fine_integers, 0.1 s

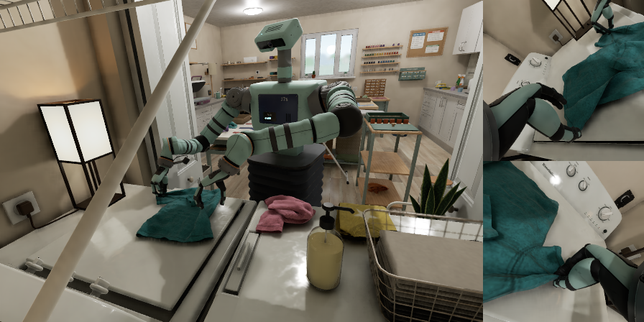R 519 -297 25, -1 0 -100, 100 4 -1, 0, tips 10 30 106, 18 38 104, 5 42 105. L 564 23 105, 7 1 -100, -72 70 -4, 48, tips 13 -9 105, 18 -70 105, 4 -70 106. Base. Camera 1013 470 470, -76 -55 -35, -57 82 -6
51863,-29679,2524,-21656,-22631,113,0,978,3001,10551,1793,3827,10420,537,4209,10515,56440,2269,10479,-11965,28329,-315,4815,1254,-927,10450,1754,-7017,10489,367,-6987,10551,0,0,0

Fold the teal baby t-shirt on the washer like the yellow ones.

51856,-29680,2334,-21635,-22618,111,0,1524,5818,9350,1547,2524,9753,453,3427,10148,57185,2800,10431,-11312,28609,-334,4865,1245,-895,10450,1750,-7024,10485,367,-6979,10504,0,-6,-4
